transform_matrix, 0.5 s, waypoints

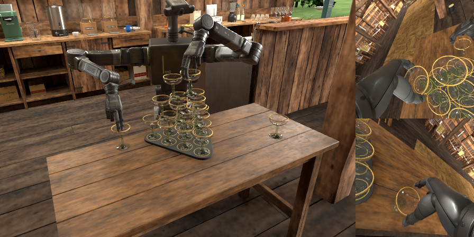R 467 -302 871, -1 -1 -100, 98 18 -1, 96, tips 15 -13 123, 23 103 125, 6 106 126, -10 40 66, -21 39 60. L 484 37 1104, 0 1 -100, -84 54 1, 79, tips 15 -1 124, 24 -95 125, 6 -95 125, -11 -43 56, -22 -42 51. Base. Camera 1598 -119 1423, -90 8 -43, 9 100 -2
right matrix: -0.179 0.984 -0.007 0.467 0.984 0.178 -0.006 -0.302 -0.004 -0.008 -1.000 0.871; gripper: 0.096; thumb: 0.015 -0.013 0.123; index: 0.023 0.103 0.125; middle: 0.006 0.106 0.126; ring: -0.010 0.040 0.066; little: -0.021 0.039 0.060
left matrix: -0.544 -0.839 -0.001 0.484 -0.839 0.544 0.010 0.037 -0.008 0.006 -1.000 1.104; gripper: 0.079; thumb: 0.015 -0.001 0.124; index: 0.024 -0.095 0.125; middle: 0.006 -0.095 0.125; ring: -0.011 -0.043 0.056; little: -0.022 -0.042 0.051
base: 0.000 0.000 0.000

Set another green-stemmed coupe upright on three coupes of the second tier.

right matrix: -0.179 0.984 -0.007 0.467 0.984 0.179 -0.007 -0.302 -0.006 -0.008 -1.000 0.872; index: 0.024 0.106 0.124; middle: 0.006 0.107 0.125
left matrix: -0.544 -0.839 0.001 0.485 -0.839 0.544 0.007 0.034 -0.006 0.003 -1.000 1.097; gripper: 0.064; thumb: 0.016 -0.028 0.123; index: 0.022 -0.076 0.126; middle: 0.007 -0.084 0.124; ring: -0.011 -0.044 0.055; little: -0.021 -0.041 0.052
